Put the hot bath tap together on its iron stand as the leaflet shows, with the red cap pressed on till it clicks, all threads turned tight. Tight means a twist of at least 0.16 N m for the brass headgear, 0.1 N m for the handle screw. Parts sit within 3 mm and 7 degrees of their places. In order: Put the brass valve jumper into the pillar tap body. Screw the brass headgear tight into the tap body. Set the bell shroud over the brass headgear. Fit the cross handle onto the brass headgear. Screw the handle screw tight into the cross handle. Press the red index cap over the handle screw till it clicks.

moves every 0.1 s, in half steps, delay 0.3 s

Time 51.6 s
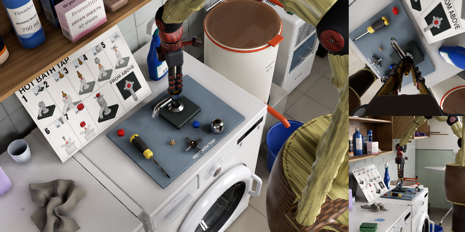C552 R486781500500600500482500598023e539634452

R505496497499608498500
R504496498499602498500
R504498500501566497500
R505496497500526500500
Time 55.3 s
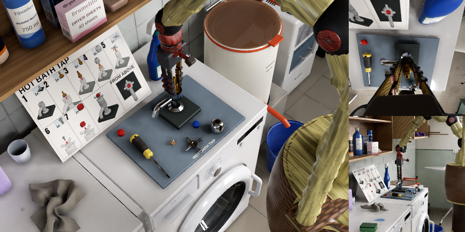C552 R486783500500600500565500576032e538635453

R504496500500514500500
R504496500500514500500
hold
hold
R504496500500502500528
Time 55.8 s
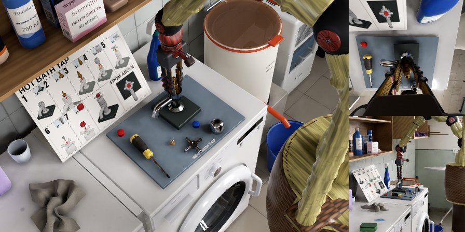C552 R486783500500600499569500572032e538635453

R504494500
hold
R504490500
R502468499500502500500
R501440497
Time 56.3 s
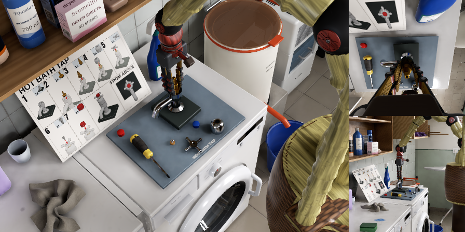C552 R486783500500600499570500571032e538635453

R506414495502500504500
R519414489504500505500
R546452475508500507500
R570502461510502511500
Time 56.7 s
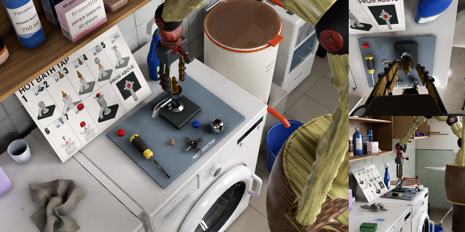C552 R486777500500600500571500570060e540631451

R582536453511502513500
R582542453513502514500
R582544453513502514500
R579546452512502512500
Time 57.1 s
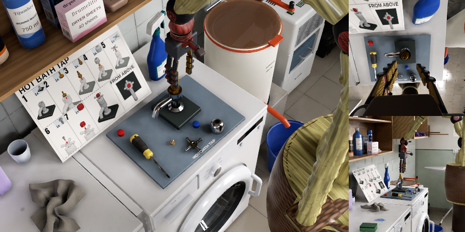C552 R494768495495600505571500570060e549620444

R575550454512502512500
R569558459514502511500
R555564471513500509500
R536566482511500508500
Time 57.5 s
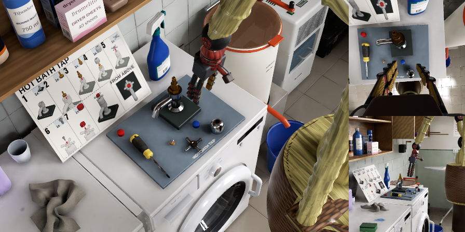C552 R511778485485598515572501569060e557618440

R517556494
R505540497504500503500
R502520499
hold
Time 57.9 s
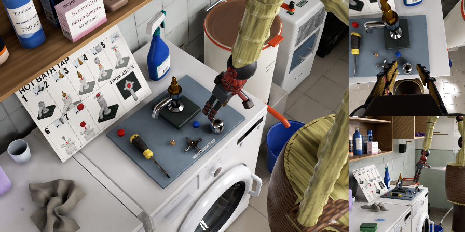C552 R521792479478595524573500568060e556626442

Re486498520
hold
hold
R498514501
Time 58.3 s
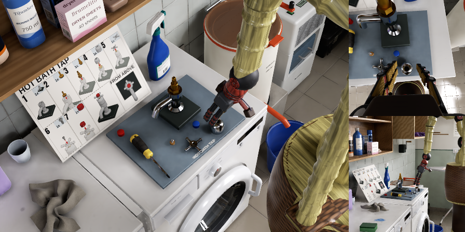C552 R522798479477594525573500568060e554631445

R498532501
R500546500
R500548500
R502540499
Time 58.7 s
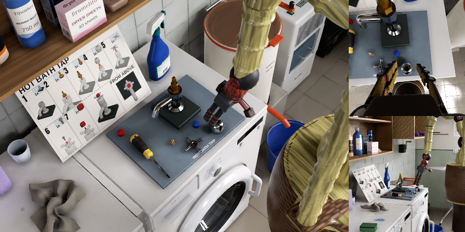C552 R521799479477594525573500568060e552631446

R504528498
R505512497
hold
R502496499
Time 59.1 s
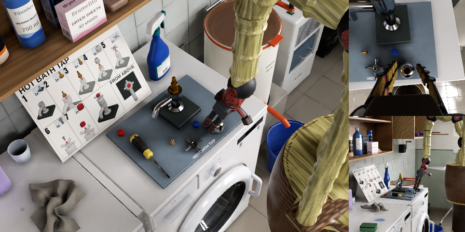C552 R521809479477594525573500568060e547641451

R502496499500498500500
hold
hold
R503498501500500500460
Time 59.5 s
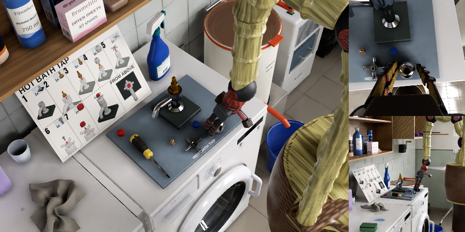C552 R521811479477594525573500568060e547642452

R502498499500500500460
R502496499500500500460
Re491500513
R504496498500500500460
R504498498500500500460
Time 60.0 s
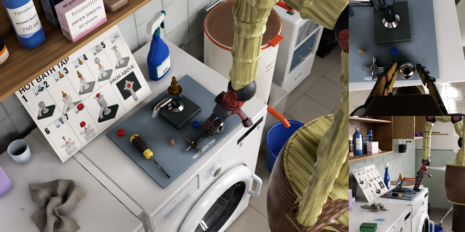C552 R521811479477594525572499569060e547643452

R504498498500500500490
R504498498500500500490
R502494499500500500490
R502470499
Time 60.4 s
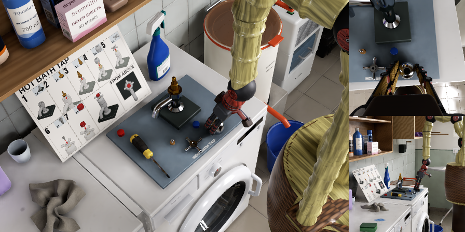C552 R521811479477594525572499569048e546642452

R503438501
R503410501
R501396502
R495392504
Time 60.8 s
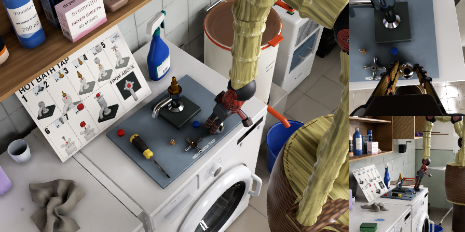C552 R521809479477594525572499569048e547640451

R485394510
R469400519498498501500
R454408529498496501500
R444428536500496500500
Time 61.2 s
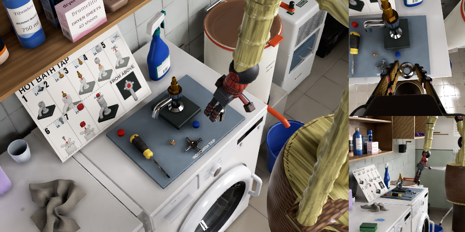C552 R521789479477594525572499569048e556623442

R441446538500496500500
R435460541500496500500
R425462546501496502500
R416470550501496502500
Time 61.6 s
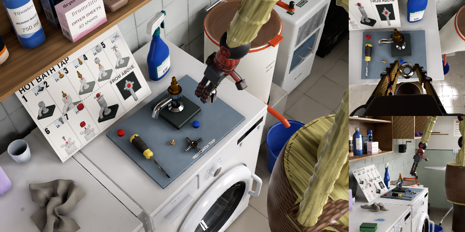C552 R512770484476594524571500571048e562612434

R414476551501496502500
R430500543501496502500
R458532527
R487554509
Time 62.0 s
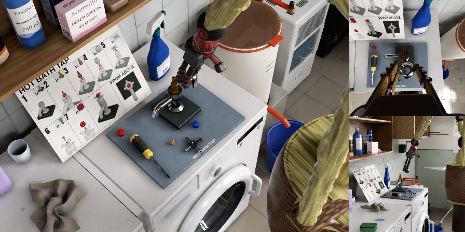C552 R496763494476594523569500573048e558613436

R500550500
R505532497
hold
R504498498
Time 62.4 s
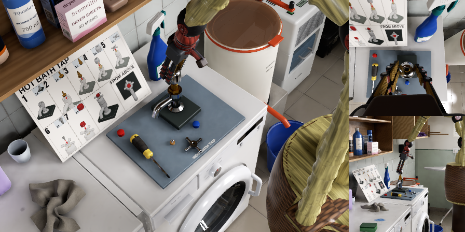C552 R485769501476594523568500574048e550620442

hold
hold
hold
R504500498
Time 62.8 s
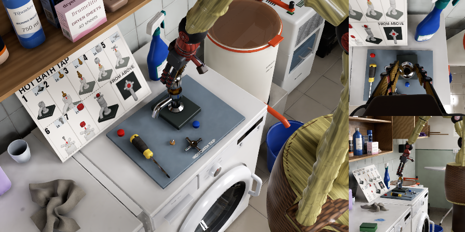C552 R485774500475594523568500574048e548623444

R504502498
R504506498
R502506499
R504508498
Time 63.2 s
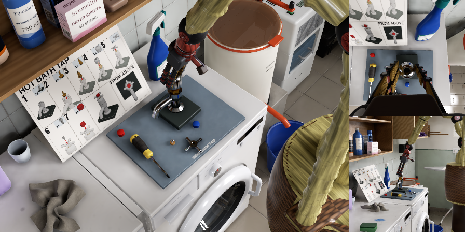C552 R486774500475594523568500574048e548623444

R504508498
R504508498
R502506499
R502506499
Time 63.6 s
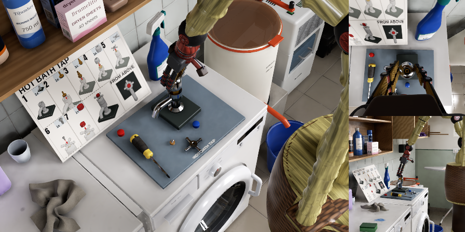C552 R485777500475594523568500574048e547624445

R504508498
R504508498
R504508500
R504508500
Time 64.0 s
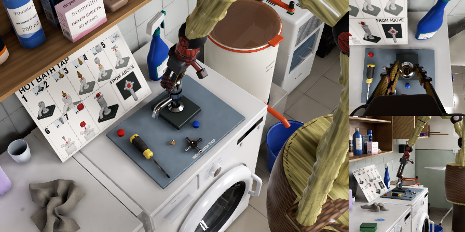C552 R485779500475594523568500574048e546626445

R504506498
R504496498
hold
R502496499
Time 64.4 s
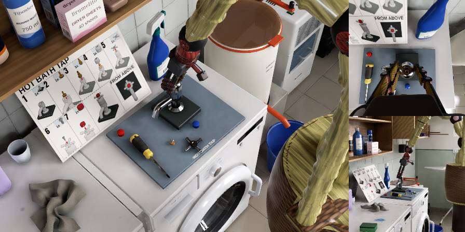C552 R485781500475594523568500574048e545628446

hold
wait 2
R502496499500500500512
hold
hold
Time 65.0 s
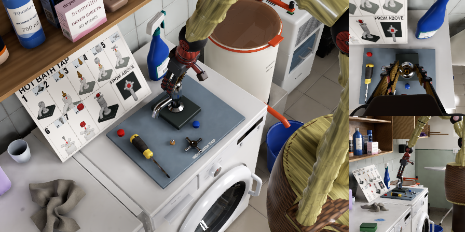C552 R485781500475594523568500574048e545628446

hold
hold
hold
hold
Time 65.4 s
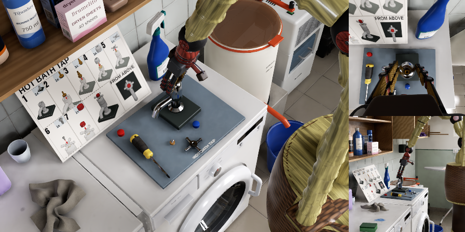C552 R485781500475594523568500574053e545628446

R504476500
R504446498
R506420490499498498500
R512412474496498495500
R522444449492496493500
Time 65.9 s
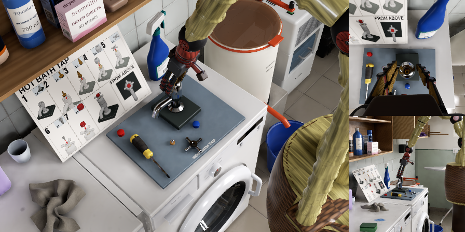C552 R485780500475594523568500574060e545627446

R532496424490492489500
R541540406488490486500
R540552405488488486500
R538556410489488487500
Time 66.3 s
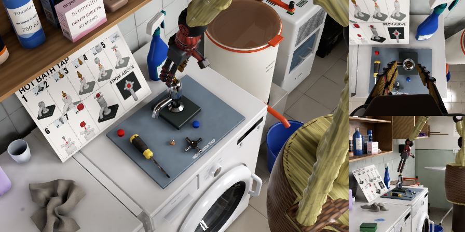C552 R487765495477595520566500575060e552616438

R539562412488490486500
R535574422488490484500
R528586439488492484500
R520592459488494486500
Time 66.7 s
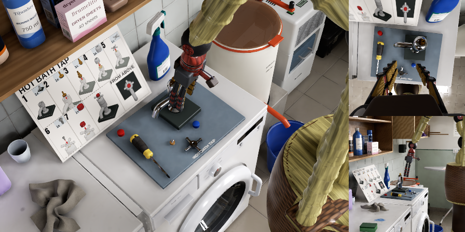C552 R495775476485598512560499580060e549618435

R512590479490496489500
R507576492495498494500
R507556496496500497500
R505530497
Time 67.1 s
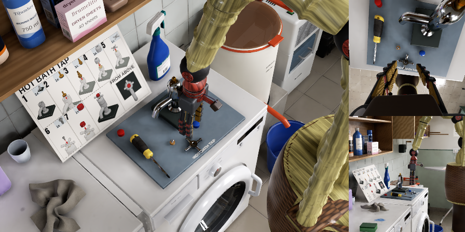C552 R500793462497600503555499583060e538629437

R504510498
hold
hold
R502496499
